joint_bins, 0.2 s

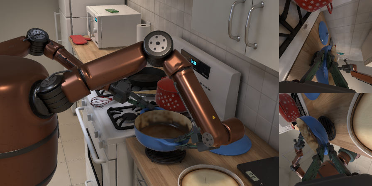R joints 112 68 131 93 56 102 100, 316 -607 1052, 35 72 -59, -44 -43 -79, 13. L joints 102 15 -102 88 115 9 54, 543 -371 1050, 6 -93 -35, -35 -35 87, 12. Torso joints 438. Camera -757 -950 1758, 82 40 -41, 44 -90 1

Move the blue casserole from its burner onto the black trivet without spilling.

119 136 136 119 127 127 129 1 130 119 123 123 134 133 126 0 127
